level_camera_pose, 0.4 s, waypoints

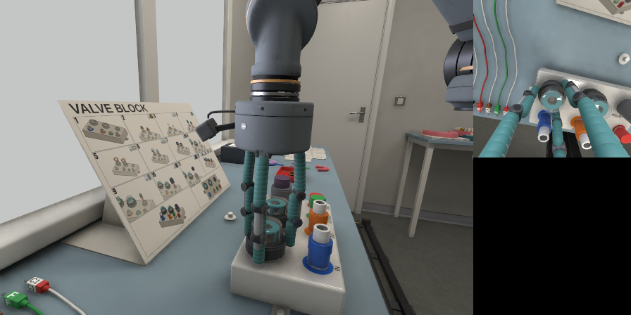R 50 194 314, 1 100 0, -62 0 79, 58. Camera 269, 1 22 97, 100 -3 0
R513548328501600500438500579058

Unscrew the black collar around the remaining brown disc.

R513548329501600500404501529048
